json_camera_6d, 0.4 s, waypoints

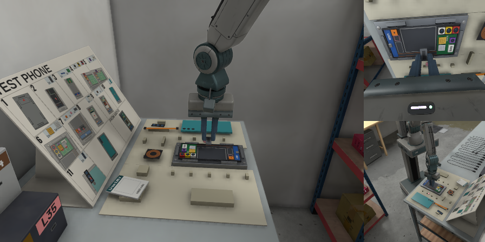R 74 40 684, 2 83 55, -100 -2 6, 14. Camera 390, -1 -90 -44
{"arm": {"position": [0.074, 0.040, 0.684], "rotation": [-0.065, 0.551, -0.832, -0.998, -0.023, 0.063], "gripper": 0.014}}

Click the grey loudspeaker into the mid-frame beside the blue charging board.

{"arm": {"position": [0.132, 0.053, 0.676], "rotation": [-0.092, 0.441, -0.893, -0.996, -0.030, 0.088], "gripper": 0.007}}
